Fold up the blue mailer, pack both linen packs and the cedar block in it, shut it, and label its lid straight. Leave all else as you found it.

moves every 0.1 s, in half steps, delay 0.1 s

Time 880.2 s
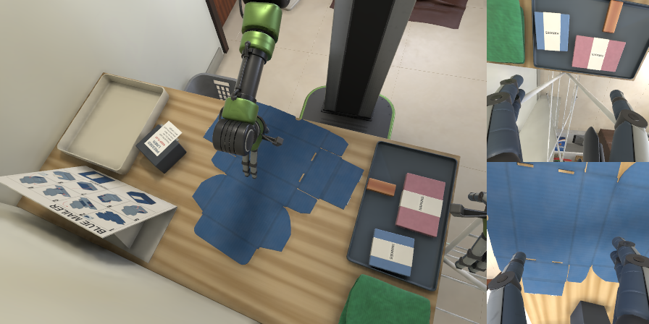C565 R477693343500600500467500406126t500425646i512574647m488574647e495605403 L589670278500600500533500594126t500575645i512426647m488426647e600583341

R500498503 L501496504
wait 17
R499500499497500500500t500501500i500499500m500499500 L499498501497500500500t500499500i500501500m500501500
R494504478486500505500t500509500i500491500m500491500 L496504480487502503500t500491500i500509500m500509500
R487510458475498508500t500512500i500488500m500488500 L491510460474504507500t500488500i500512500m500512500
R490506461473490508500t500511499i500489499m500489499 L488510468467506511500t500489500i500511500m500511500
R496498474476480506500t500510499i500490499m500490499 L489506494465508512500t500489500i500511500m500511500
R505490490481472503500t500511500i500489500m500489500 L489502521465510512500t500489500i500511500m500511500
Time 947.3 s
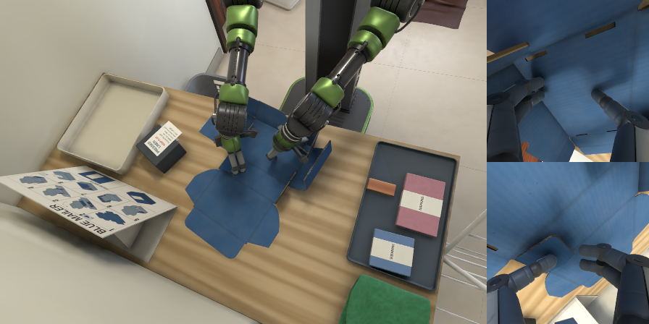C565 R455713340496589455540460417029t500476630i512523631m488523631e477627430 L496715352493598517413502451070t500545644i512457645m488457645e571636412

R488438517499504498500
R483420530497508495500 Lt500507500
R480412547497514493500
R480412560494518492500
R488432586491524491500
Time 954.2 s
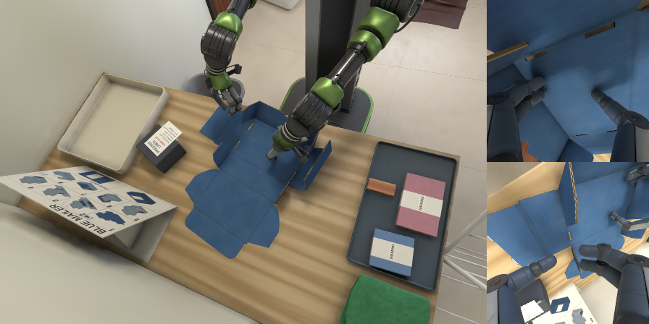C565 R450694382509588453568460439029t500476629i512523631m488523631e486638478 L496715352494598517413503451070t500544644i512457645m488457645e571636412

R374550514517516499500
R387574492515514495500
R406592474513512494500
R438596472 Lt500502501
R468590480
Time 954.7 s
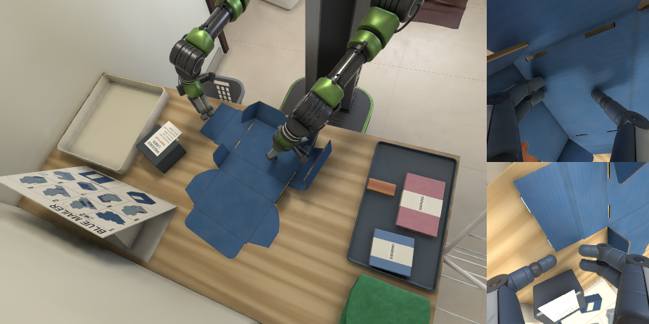C565 R427704385508592461560465428029t500476629i512523631m488523631e479638465 L496715352494598517413502451070t500544644i512457645m488457645e571636412

R492570488
R504550494
R509530491 Lt500503500
R514518491 Li500506501
R515508489 Lt500503500
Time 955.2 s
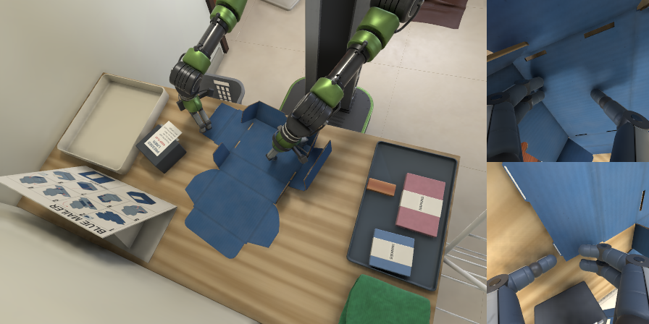C565 R423718382508592463558465426029t500476629i512523631m488523631e475637459 L496715352493598517413502451070t500544644i512456645m488457645e571636412

R515506490t500499501 Li500506501
R512506492
R508504494t500498502
Li500506501
Lt500502501
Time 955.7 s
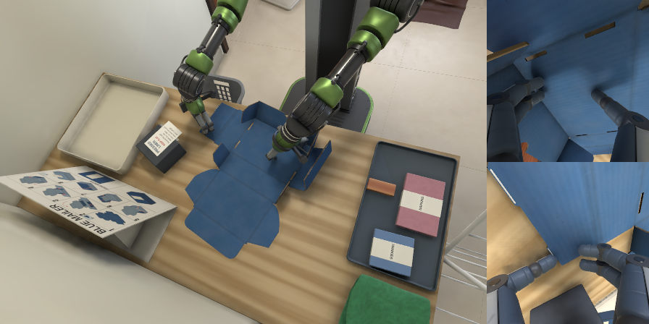C565 R425718381507593463558466426029t500476629i512523631m488523631e475636458 L496715352494598517413503451070t500544644i512457645m488457645e571636412

Rt500499502 Li500507501
hold
Lt500502502
R505504497
R505500497
R506496495
R505494497
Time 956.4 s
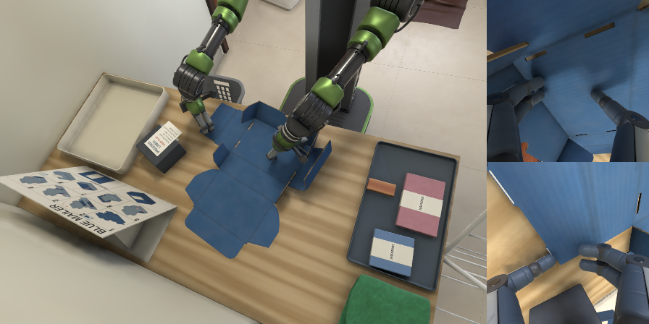C565 R425717381507593463559466426031t500474630i512523631m488523631e475636458 L496715352493598516413502451070t500544645i512456645m488457645e571636412

R498496501t500501500
R494498505t500503499 Li500508501
R492506506
R495512503t500503499 Lt500503500
R501512497t500501499
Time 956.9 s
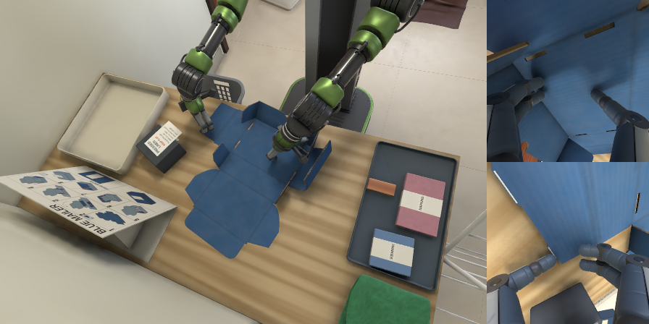C565 R425717381507592463558466426030t500476630i512523631m488523631e475637459 L496715352493598516413502451070t500544645i512456645m488457645e571636412

R505508493t500500499 Li500508501
R511506490
R513504489t500498500
R512500492t500499501
R510494493 Li500508501
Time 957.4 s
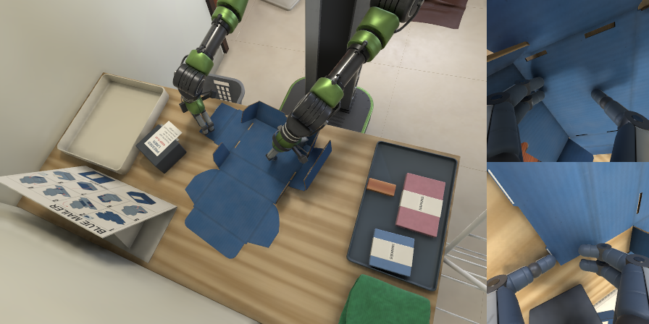C565 R425718380507593463558466426031t500474629i512523631m488523631e475636458 L496715352494598517413503451070t500544644i512457645m488457645e571636412

R511486495
R511476495t500503500
R514464491t500505499
R521454488t500506498 Li500509501
R529450482500496500500t500508498
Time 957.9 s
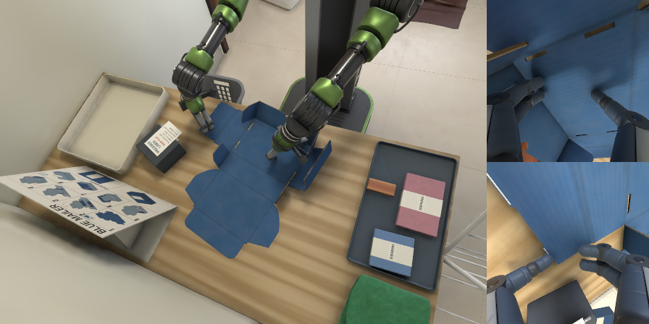C565 R426713380507593463559466426035t500471631i512523631m488523631e476637459 L496715352494598517413503451070t500544644i512456645m488457645e571636412

R538450477500492500500t500509497
R548456470499486503500t500510497
R555464467499482503500t500511496 Lt500503502
R561474462497478504500t500511497
R565484460497478504500t500509498
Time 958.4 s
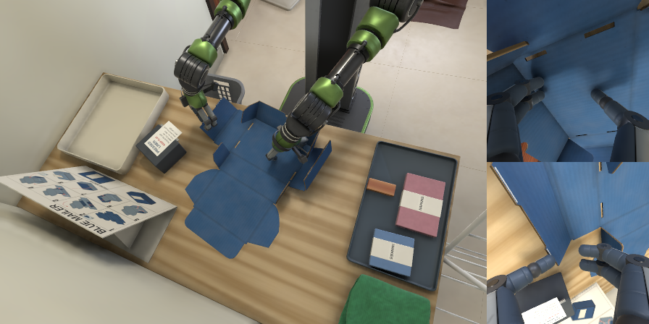C565 R433703375507593463566468432027t500479627i512523631m488523631e478637460 L496715352494598516413502451070t500544645i512457645m488457645e571636412

R565496460495478504500t500504500 Li500509501
R562502462497478504500t500500502
R559510461497478504500t500497503
R555514463497480504500t500496502 Lt500502500
R540514472t500496502
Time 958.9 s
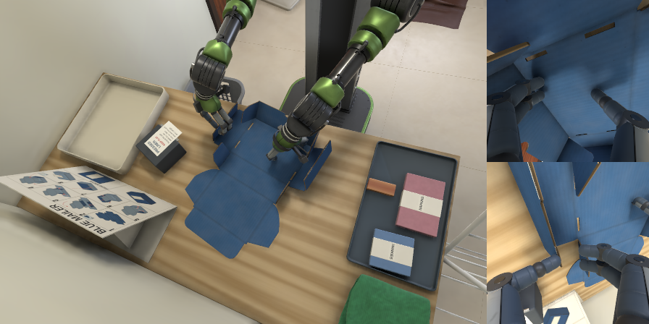C565 R445703368510592463576469443025t500480628i512523631m488523631e480637460 L496715352493598516413502451070t500544645i512457645m488457645e571636412

Rt500496501
Rt500497501
Rt500497501
R501502497
hold
R499504498i500496500m500496500 Lt500501501
R495512503503500505500t500501500i500495500m500495500
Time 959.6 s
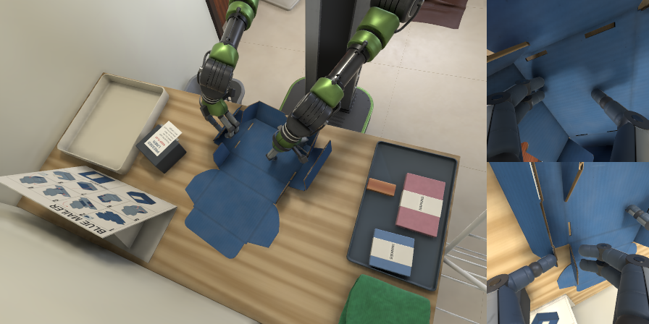C565 R448703366510592463578469445030t500476630i512523631m488523631e480637459 L496715352494598517413503451070t500545644i512457645m488457645e571636412

R490522507506500513500i500495500m500495500 Li500509500
R485530511509500518500i500495500m500495500
R482534513508502521500i500495500m500495500 Lt500501500
R480532514508502521500i500495500m500495500
R480530514509502520500i500495500m500495500
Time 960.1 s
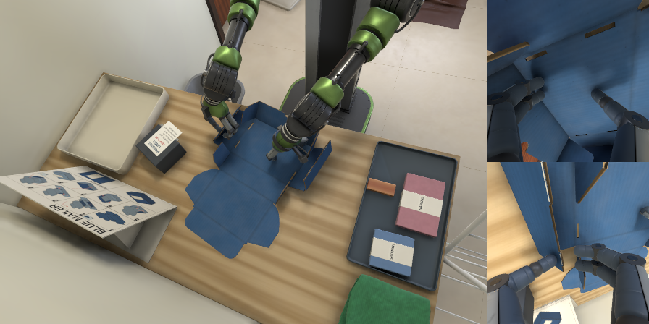C565 R446707368503594466580477444022t500476630i512516631m488516631e481637459 L496715352493598517413502451070t500544644i512457645m488457645e571636412

R480524514510500517500i500495500m500495500
R480520514510500515500i500495500m500495500
R478518515509500514500i500495500m500495500 Lt500500501
R477516513508500512500i500495500m500495500
R482510509506500508500t500503499i500499499m500499499
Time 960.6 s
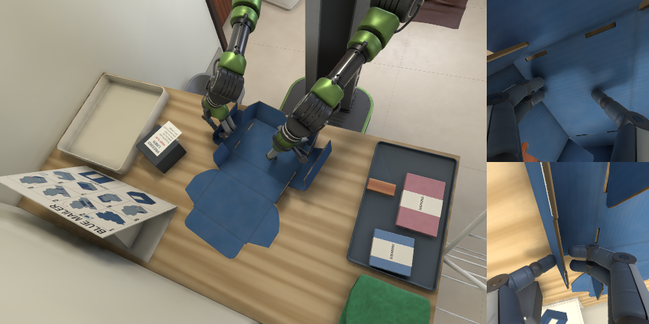C565 R442712372492596472582490443015t500476630i512508631m488508631e481637458 L496715352494598517413503451070t500545644i512457645m488457645e571636412

R487506506t500508496i500497497m500497497 Lt500500502
R491502504t500514493i500493495m500493495
R495500503t500515491i500491494m500491494 Li500510502
R495500503 Li500510501
R496496502t500510495i500492497m500491496
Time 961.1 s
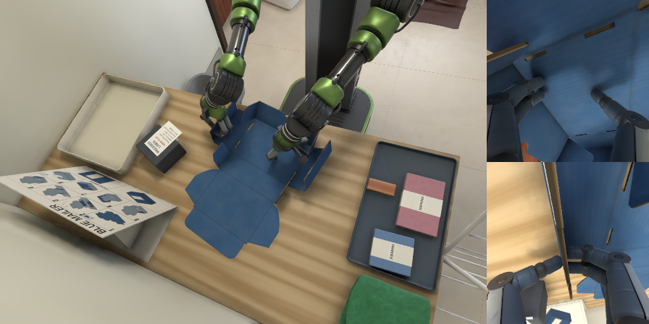C565 R439713373489596474582494443000t500486625i512502627m488502627e481637458 L496715352493598516413502451070t500544644i512456645m488457645e571636412

R498482501499500498500
R504468498498500496500 Li500511501
R508456494497500495500t500511494i500492495m500491495
R515454489i500491495m500490495
R521454483
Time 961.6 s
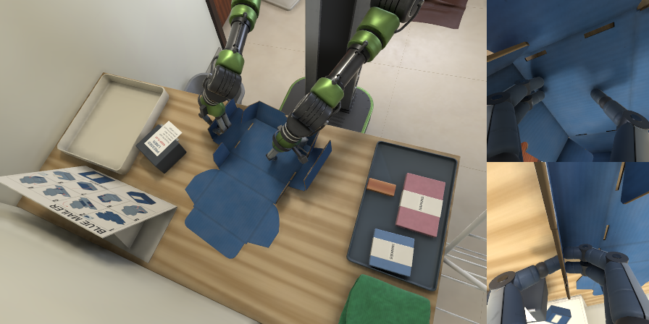C565 R439708373490596473582492443000t500487626i512501628m488501628e481637460 L496715352493598517413502451070t500544645i512456645m488457645e571636412

R526454481
R531458476 Lt500501500
R534462475
R538468473 Li500511500
R541472469501500502500t500512493i500491494m500489493
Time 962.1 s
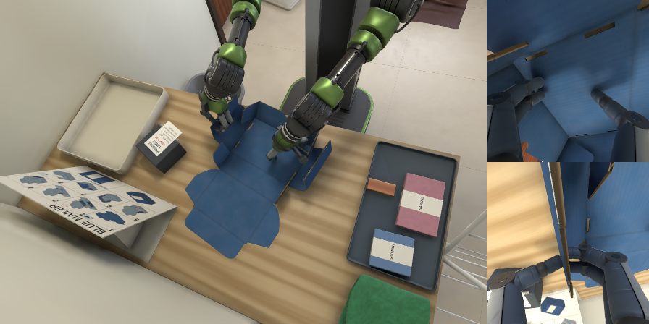C565 R444700370491596473582491443000t500486626i512500628m488501629e481637459 L496715352494598517413503451070t500544644i512457645m488457645e571636412

R543478469502500504500 Li500511500
R544484468
R546492467502500504500
R548498466504500505500
R548504466505500506500 Li500511501
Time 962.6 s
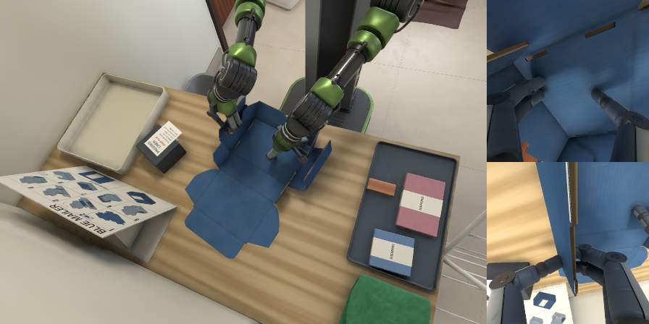C565 R452695364489596473582494443000t500486626i512500629m488502630e482636454 L496715352494598517413503451070t500545644i512457645m488457645e571636412

R543508469506502508500t500512494m500488491
R515506489503502501500 Lt500500501
R482502513497502495500
R457500530493500490500
R444502540492500488500
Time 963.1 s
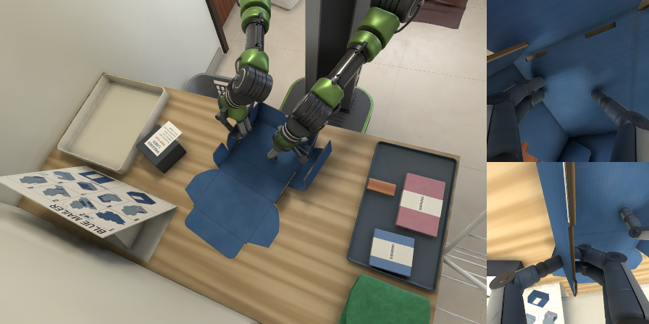C565 R458695360486596476582498443000t500487626i512500629m488502629e484635449 L496715352494598517413503452070t500545644i512457645m488457645e571636412

R440506542493500490500
R441508539494500492500
R458506529 Lt500500502
R475502517
hold
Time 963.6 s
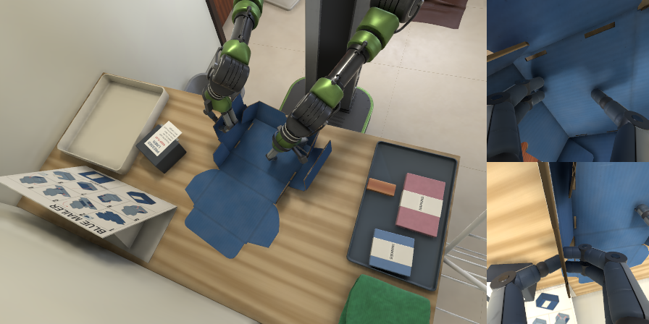C565 R447696368492595471582489443000t500486627i512501629m488501629e482637458 L496715352494598517413503451070t500544644i512456645m488457645e571636412

Li500512500
hold
Lt500501500
Rt500509494i500492494m500491493 Li500512500
Rt500503498i500497498m500497498
Rt500499500i500501500m500501500 Li500512500
Rt500498500i500502500m500502500 Lt500500501
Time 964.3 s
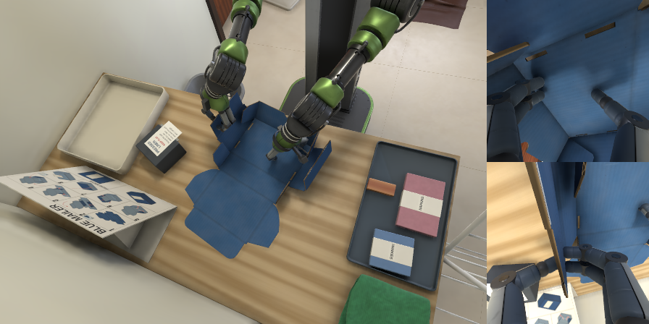C565 R446696369492595471582489443000t500486628i512501629m488501629e482637459 L496715352494598517413503451070t500545644i512457645m488457645e571636412

R499494498t500497500i500503500m500503500
Rt500496499i500504499m500504499
R499494498t500488500i500518500m500518500 Lt500499501
R499478498t500480508i500526501m500526501
R499460498t500483509i500521501m500521501
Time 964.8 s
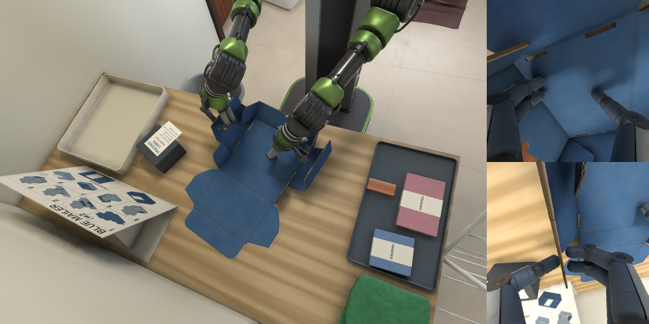C565 R446695369492595471582490443012t500479628i512509629m488509629e482637459 L496715352494598517413502451070t500545644i512457645m488457645e571636412

R497448488503500496500t500490506i500513501m500513501
R495448476506500495500t500499499
R487468451512500492500t500503494
R482494429517498490500t500503495m500501500
R477514414521498488500t500502496
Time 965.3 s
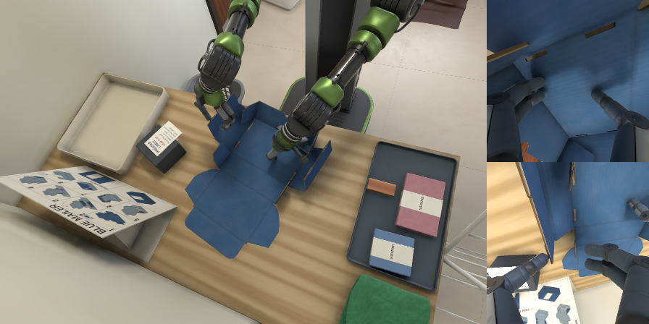C565 R445687366494596473581489443049t500465633i512530631m488530631e481636454 L496715352493598516413502451070t500545644i512457645m488457645e571636412

R475526410520498486500t500502499
R476536418518498487500t500502499
R482546433515498490500 Lt500499501i500512501
R488556457510498493500
R495560476
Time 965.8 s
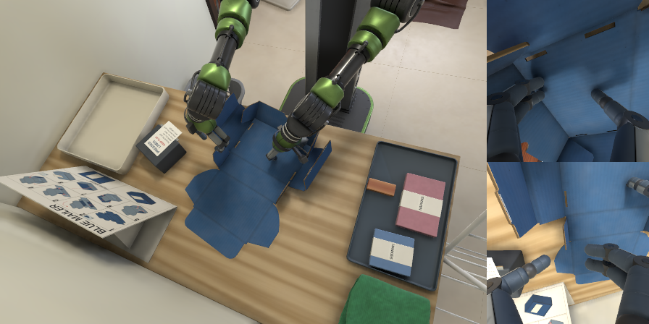C565 R441693349503599487581490443046t500468630i512530631m488531631e474626428 L496715352493598517413502451070t500544644i512457645m488457645e571636412

R498546492
R499528498
hold
Lt500499500i500513500
hold
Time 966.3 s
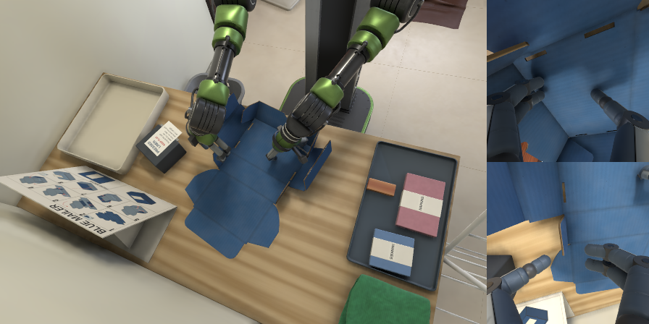C565 R441700348504599488582490443045t500468629i512530631m488531631e473624426 L496715352494598517413503451070t500544644i512456645m488457645e571636412

hold
R499520498t500505500i500495500m500495500
R499540498 Lt500499501
R499556498t500505500i500495500m500495500
R501558497t500505500i500495500m500495500
R504544498504500503500t500505500i500495500m500495500
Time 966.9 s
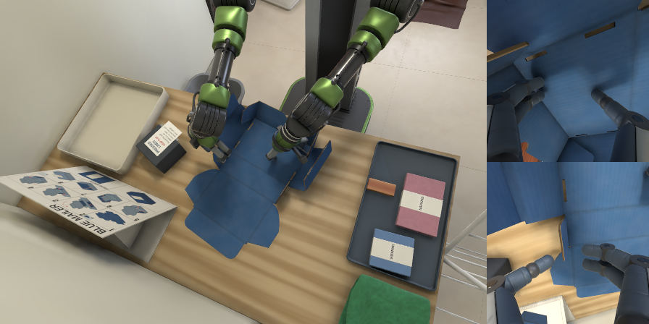C565 R440705348504599488582490443035t500473629i512525631m488526631e472622423 L496715352494598517413503451070t500544644i512457645m488457645e571636412

R505526496505500506500t500505500i500495500m500495500
R506512495506500508500t500505500i500495500m500495500
R508504494506500508500t500505500i500495500m500495500
R510502493506500508500t500505500i500495500m500495500
R508502494507500510500t500505500i500495500m500495500
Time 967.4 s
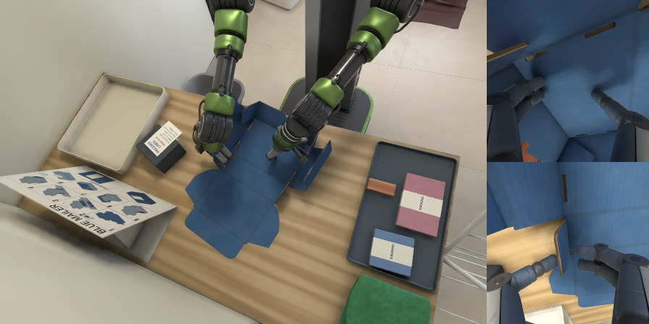C565 R441710347500600491582495443020t500481629i512518631m488518631e473619418 L496715352494598517413503451070t500544644i512457645m488457645e571636412

R507500492507500510500t500505500i500495500m500495500 Lt500498502
R508500494507500510500t500505500i500495500m500495500 Li500513500
R508502494507500510500t500505500i500495500m500495500
R508502494506500508500t500505500i500495500m500495500 Lt500499501
R508502494506500508500t500505500i500495500m500495500
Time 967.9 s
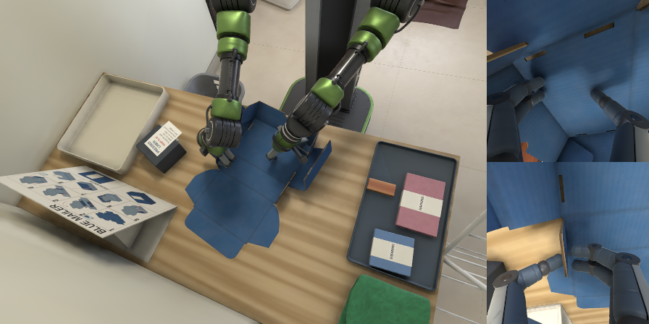C565 R443710346494600495582502443006t500488630i512511631m488512631e474616414 L496715352493598517413502451069t500544645i512457645m488457645e571636412

R507500492506500508500t500505500i500495500m500494500
Rt500503498i500498498m500498498
R505500497503502505500t500508493i500494495m500494495
R512494503499510507500t500514488i500489492m500490492
R524488508494520512500t500514488i500488492m500489492
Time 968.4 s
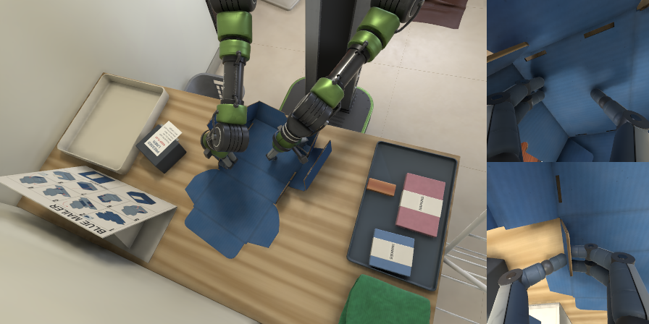C565 R444710345489599499581508442000t500492629i512507630m488508630e475610408 L496715352493598517413502451069t500544645i512457645m488457645e571636412

R532484516488528512500t500514490i500488493m500488493
R534482524484534508500 Lt500501500
R533482531478534500500
R533486537475534494500m500488494
R533490542472530489500
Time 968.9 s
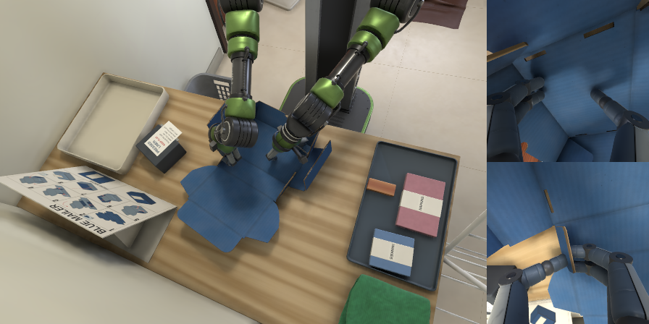C565 R448707348483598491569506427000t500492628i512506631m488508630e479622421 L496715352494598517412503452069t500544644i512457645m488457645e571636412

R534496544473528486500
R534504544473526484500
R534510544472524482500 Li500512501
R531516543472520482500i500488490
R531520541474516483500
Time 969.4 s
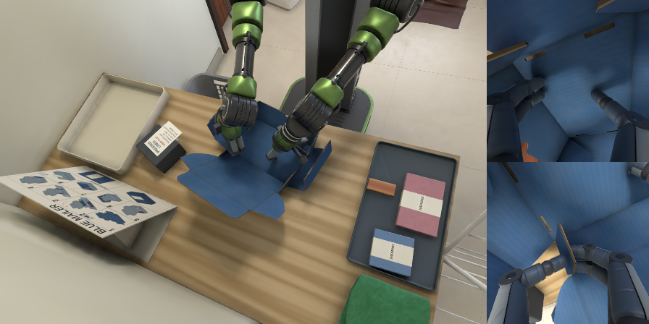C565 R454706355487596476555486417000t500493628i512507632m488509630e481631439 L496715352494598517412503452069t500544644i512458645m488457645e571636412

R527526538475512485500t500513492
R524530533479510488500 Li500511501
R518532524484506490500
R512532516t500511493i500486488
R506526508
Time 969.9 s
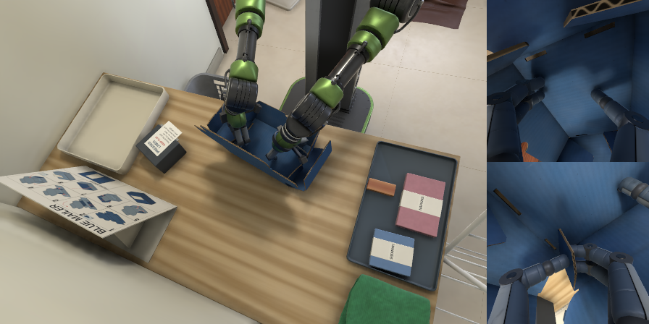C565 R458710360491592463548471417000t500494627i512507632m488509630e482635450 L496715352494598517412503452069t500544644i512458645m488457645e571636412

Lt500500502i500510501
Rt500510496i500485487
hold
Li500509501
hold
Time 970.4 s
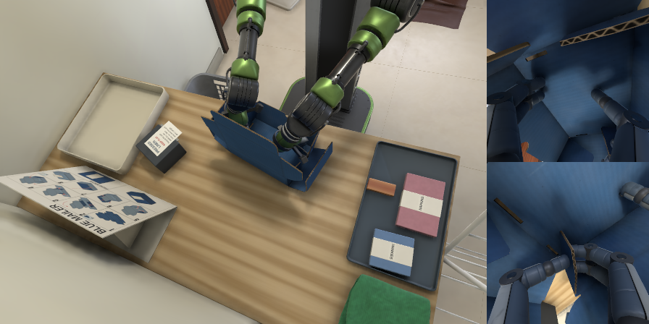C565 R459711361492592461547469417000t500495626i512508632m488509630e482635451 L496715352494598516412502452069t500544645i512458645m488457645e571636412

Rt500511494i500483484m500485492 L504524505t500503501i500505502m500497501
R500518500t500513493i500481483m500484491 L504512505i500504502
R500522500 L506492504t500504502i500503503
R500522500i500481482 L511454504i500502502
R498522501501500497500t500515489i500484487 L517410503t500503501i500499501
R498520501 L522370500t500500499i500495499
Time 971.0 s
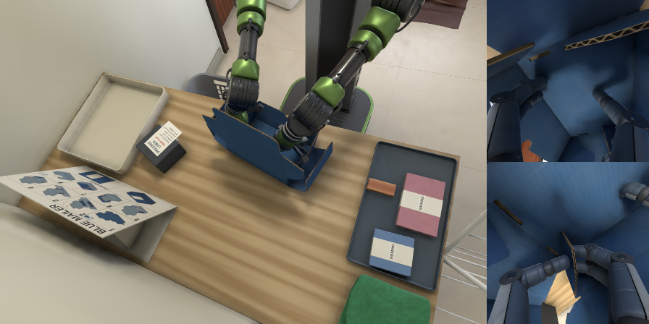C565 R459712361492592461547469417000t500495625i512508632m488509629e482636451 L497714353494598517412504452073t500548647i512461648m488454646e572637413

L530356499t500499499i500494499
L547360495499498503500i500495499
L566372490498494505500i500497499
L598404482495490509500
L621438475493486512500
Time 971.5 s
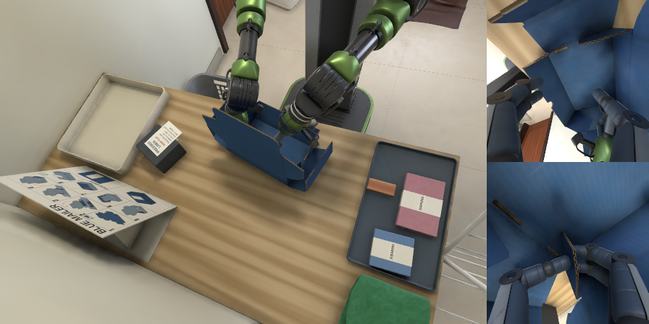C565 R459712361492592461546469417000t500496624i512509631m488509629e482635451 L506686352492598516413501450076t500548646i512455647m488454646e579638420

L638466469490482516500
L646484468489480519500
L644502467489480519500
L634522469490480516500
L599554475492484511500
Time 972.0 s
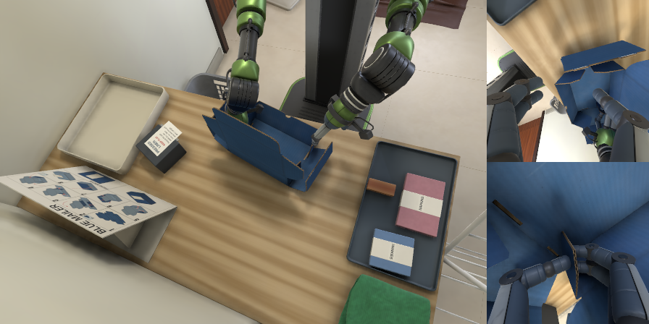C565 R459712361492592461546469417000t500496624i512509631m488509629e482635451 L530680346480598509420489442076t500548646i512454646m488454646e586638431

L560584482495490507500
L525606488
L505612493
L490602498
L481586502
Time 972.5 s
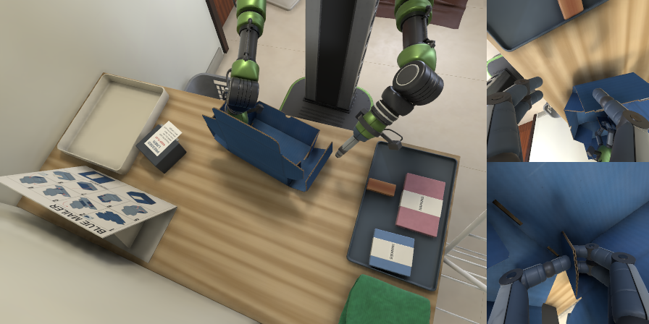C565 R459712361492592461546469417000t500496624i512509631m488509629e482635451 L542695342474596504425482437076t500548646i512454646m488454646e586638435

L482556504
L490532503
hold
L498504501
hold
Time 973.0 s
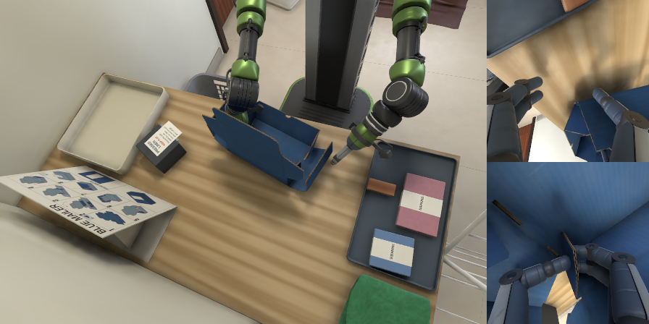C565 R459712361492592461546469417000t500496624i512509631m488509629e482635451 L540706343474597504425483437076t500548646i512454646m488454646e586638434

L498500501
hold
hold
L497500499
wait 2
L481500511498498501500
R498520501 L466498523494498505500
L455490535488496512500
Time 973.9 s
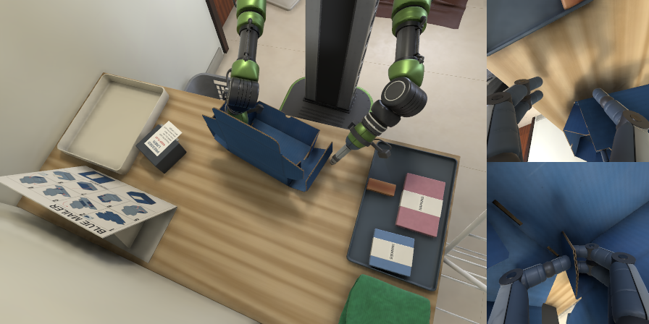C565 R459712361492592461546469417000t500496623i512509631m488509629e482635451 L538706344473596503425481436076t500548646i512454646m488454646e587638435

L453484540480496518500
L454478542476498525500
L454478544477498526500
L454480544480500527500
L454480542483500526500t500499499
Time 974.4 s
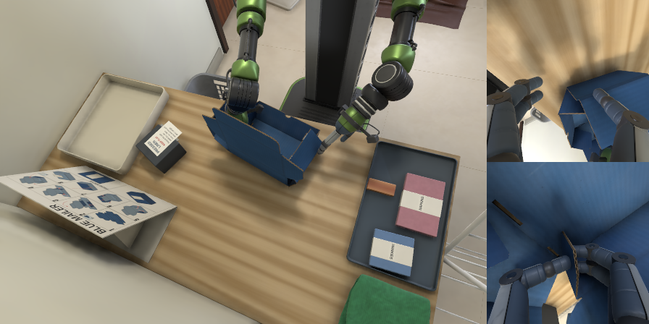C565 R459712361492592461546469417000t500496623i512509631m488509629e482635451 L530702351461592490430464438076t500548646i512454646m488454646e590636444

L451486541490500520500
L448494534496500515500t500499500
L445498511503504507500
L446500488508510503500
L446502466510514497500
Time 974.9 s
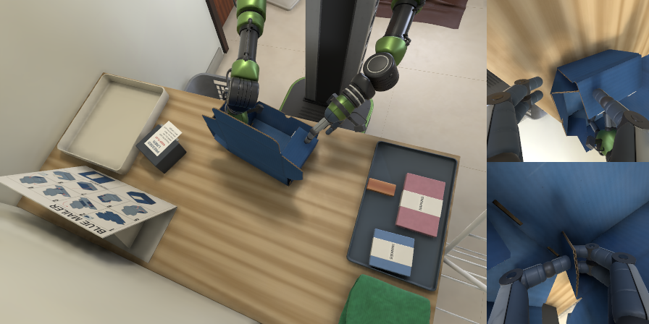C565 R459712361492592461546469417000t500496623i512509631m488509629e482635451 L520700357451586486435453441075t500547645i512454646m488454646e595635449

R500520500 L448504456511520490500
L451510462510532480500
L457514474510542464500
L464524486506538448500
L472530493502528435500
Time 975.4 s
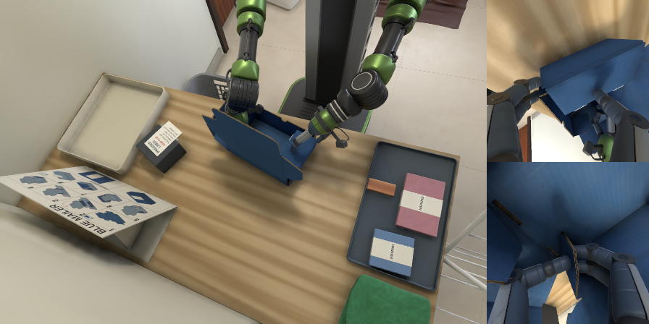C565 R459712361492592461546469417000t500496623i512509631m488509629e482635451 L511701351460592500420465452077t500547645i512453646m488453646e589638435

Rt500513492i500482489 L473532495497514433500
L475528494492506437500m500502500
L482522495492502455500i500504501m500501500
Li500506501
Li500509501
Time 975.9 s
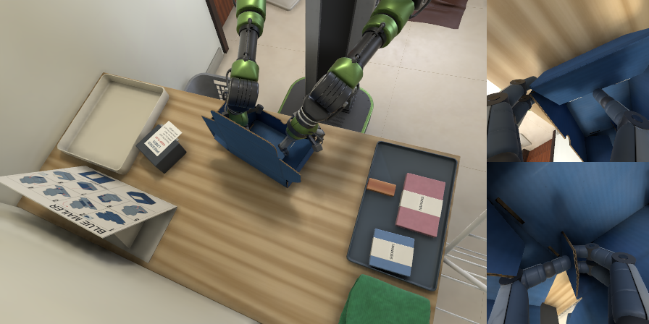C565 R459712361492592461546469417000t500496623i512509631m488509629e482635451 L507705351496600500408496460080t500547645i512448646m488453646e581638422

Li500511500
Lt500499501i500512500
Li500513500
Li500514500m500502500
L505512497504502494500i500515500
L510510497504504494500t500499502i500516500
L514508493504506494500t500496501i500508500m500502500
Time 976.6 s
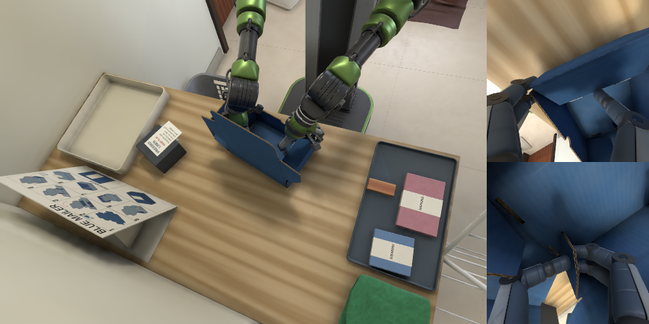C565 R459712361492592461546469417000t500496623i512509631m488509629e482635451 L508705351497600498408497461080t500549645i512449647m488454646e581638422

L513506489t500489500m500506500
L507508483t500479499i500510500m500512500
L500508482t500469496i500517499m500518498
L496512487t500472496m500515498
L492516493t500479496i500514499m500512498
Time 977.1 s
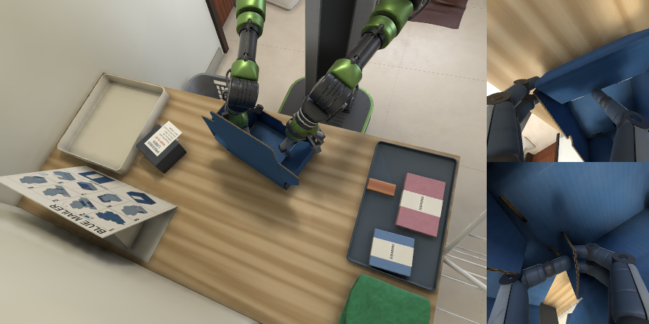C565 R459712361492592461546469417000t500496623i512509631m488509629e482635451 L508705349498600499407497464070t500542644i512452647m488459647e580638421

Lt500488498i500510499m500508499
Lt500493500i500508500m500506500
Lt500496500i500507500m500505500
L499514498t500499501i500506500m500504500
Lt500500501i500505500m500504500
Lt500501501i500504500m500503500
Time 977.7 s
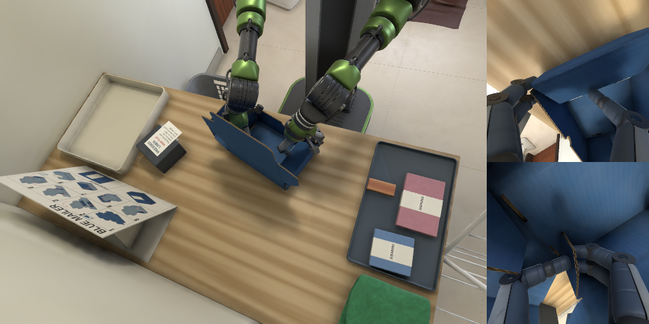C565 R459712361492592461546469417000t500496623i512509631m488509629e482635451 L507705348498600499407498464071t500540643i512449646m488455646e579638420

Lt500502501m500502500
L501514497502502495500t500503501i500504500
L502514495502506495500
L501514493502512495500i500503500
L502514490503514496500m500502500
L502512490501516497500t500502501
L503512492501514497500
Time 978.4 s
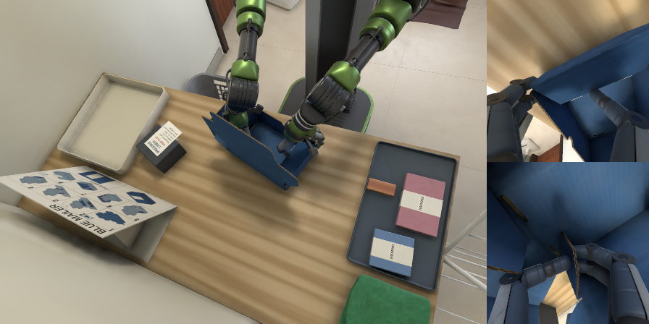C565 R459712361492592461546469417000t500496623i512509631m488509629e482635451 L507705348499600499405498468074t500542644i512448646m488455646e578638419

L502510495501510497500
hold
hold
hold
hold
